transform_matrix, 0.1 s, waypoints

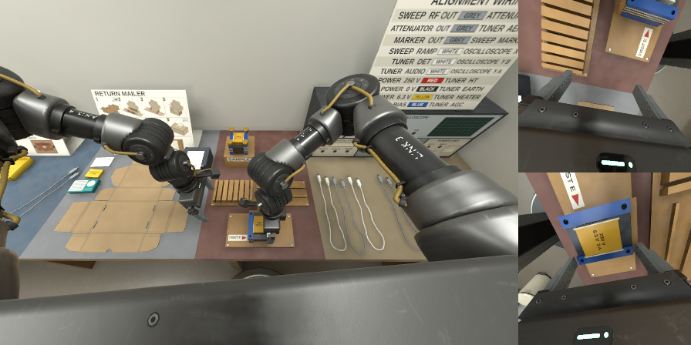R 328 -57 72, 0 0 -100, 100 -8 0, 106. L 404 151 123, -2 -21 -98, -100 8 0, 110. Base. Head -4 54. Camera 123 -6 669, 58 -4 -81, -8 -100 0
right matrix: 0.078 0.997 0.002 0.328 0.997 -0.078 0.000 -0.057 0.000 0.002 -1.000 0.072; gripper: 0.106
left matrix: -0.076 -0.997 -0.016 0.404 -0.975 0.078 -0.208 0.151 0.209 -0.001 -0.978 0.123; gripper: 0.110
base: 0.000 0.000 0.000
head: -0.077 0.944

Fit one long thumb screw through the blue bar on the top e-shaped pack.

right matrix: 0.074 0.997 -0.001 0.333 0.997 -0.074 0.001 -0.058 0.001 -0.001 -1.000 0.087
left matrix: -0.087 -0.996 -0.013 0.404 -0.973 0.088 -0.214 0.151 0.214 -0.006 -0.977 0.123
head: -0.083 0.941
